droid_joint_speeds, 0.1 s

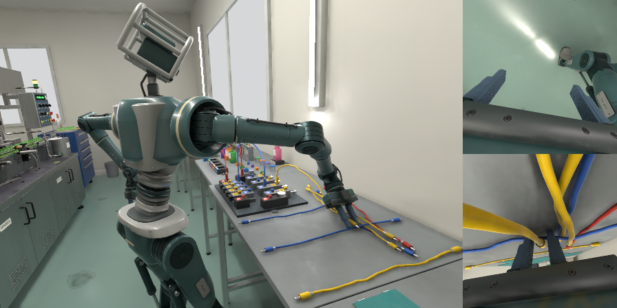R joints 80 45 -122 62 74 -86 -35, 441 -523 866, -34 -59 -73, 87 -50 0, 23. L joints 73 104 -146 127 -150 36 -127, 88 404 790, 0 -2 -100, 0 -100 2, 110. Torso joints 473. Base. Camera -429 -783 1332, 70 67 -22, 68 -73 -6

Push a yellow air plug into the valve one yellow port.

[0.00, 0.01, 0.00, 0.01, 0.00, 0.01, 0.00, 0.84, 0.00, 0.00, -0.01, 0.00, -0.01, 0.00, 0.01, 0.00, 0.000, 0.000, 0.000, 0.00]
